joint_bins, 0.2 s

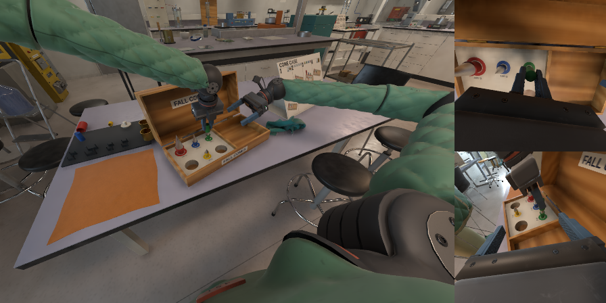R joints 107 85 -111 118 157 -56 -81, 607 -350 142, 3 93 -36, 100 -3 0, 110. L joints 121 2 -113 104 100 -65 97, 647 -232 102, 26 0 -97, 0 -100 0, 19. Torso joints 449. Base. Head -29 43. Camera 132 -46 464, 64 -35 -68, -48 -88 0

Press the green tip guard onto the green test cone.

128 128 128 128 128 128 128 255 128 127 126 128 128 130 129 0 129 128 128 128 128 128
